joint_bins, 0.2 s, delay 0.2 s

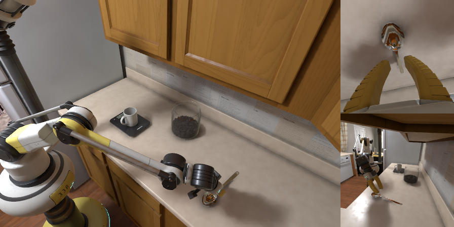R joints -1 63 112 26 72 -57, 863 128 68, 30 42 -86, -81 58 0, 36. Torso joints 170. Camera 758 -355 859, -18 75 -64, 97 25 2

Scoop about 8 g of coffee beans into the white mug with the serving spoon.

125 139 129 132 123 128 82 128
